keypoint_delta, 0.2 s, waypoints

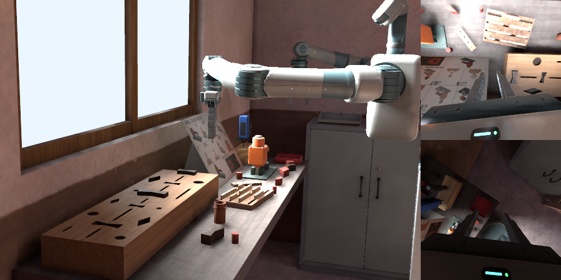R 441 239 2559, 0 100 0, 99 0 13, 73. L 12 310 1939, -1 100 0, -13 0 -99, 35. Base. Camera 528, 0 17 99, 100 -2 0

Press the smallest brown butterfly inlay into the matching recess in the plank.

R500500499499500500499499501 L585499589509499500497499501
